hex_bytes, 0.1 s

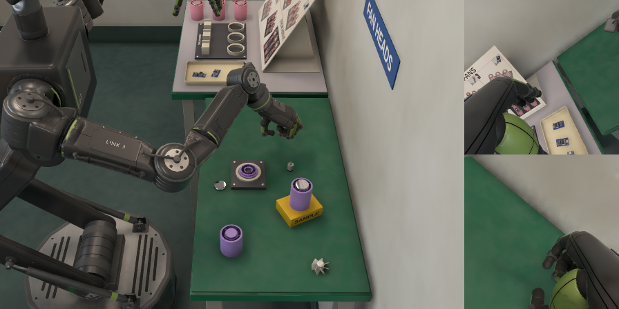R 127 909 1035, -1 100 0, 100 1 2, 16, tips 17 25 106, 17 69 107, 6 43 74, -10 40 66, -22 39 60. L -103 680 1309, 0 100 0, -100 0 -3, 96, tips 15 12 123, 21 -106 124, 4 -106 125, -13 -107 122, -28 -104 102. Camera 952, 0 69 73, 100 0 0

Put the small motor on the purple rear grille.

7D280B7C8802800872D51800800800800800800800800800800800800800800800800800800800800800000800800800800800800800800800800800800800800800
